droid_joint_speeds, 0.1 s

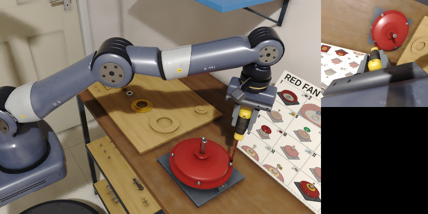R joints 39 66 8 0 106 110, 568 -408 221, 0 0 -100, -53 85 0, 31. Torso joints 498. Base. Camera 52 -738 715, 46 63 -62, 82 -57 3

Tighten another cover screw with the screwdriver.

[0.00, 0.09, -0.17, -0.01, 0.08, -2.26, 0.80, 0.000, 0.000, 0.000, 0.00]
